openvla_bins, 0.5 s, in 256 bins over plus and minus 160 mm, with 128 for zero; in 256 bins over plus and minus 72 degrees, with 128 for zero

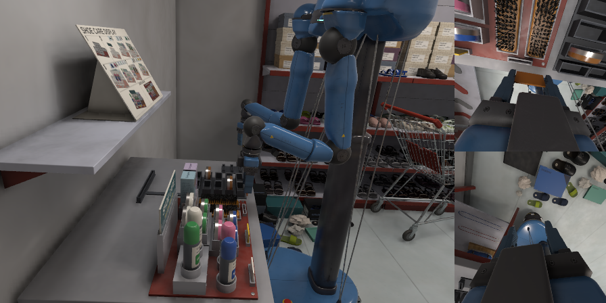R 102 -55 1816, -6 94 34, 78 -17 60, 59. L 74 124 1117, -8 93 36, -1 -36 93, 59. Base. Camera 1421, 5 -94 -35

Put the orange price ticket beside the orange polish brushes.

128 128 128 128 128 128 161 123 166 123 128 129 126 151 128 128 128
